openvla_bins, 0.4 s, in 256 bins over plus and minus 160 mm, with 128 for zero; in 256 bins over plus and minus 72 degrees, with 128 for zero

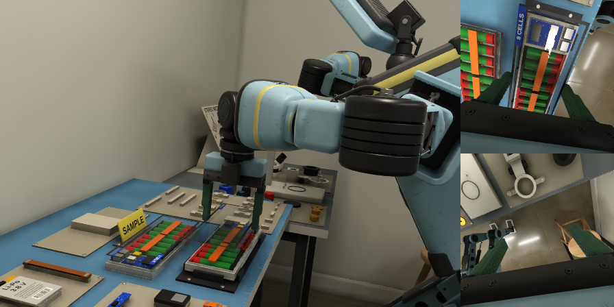R 461 -125 1649, -9 98 18, 40 -13 91, 110. L 1 125 832, -10 98 19, 96 14 -25, 87. Base. Camera 341, 9 -98 -18

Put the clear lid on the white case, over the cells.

128 128 128 128 128 128 255 129 135 129 128 128 128 187 128 128 128
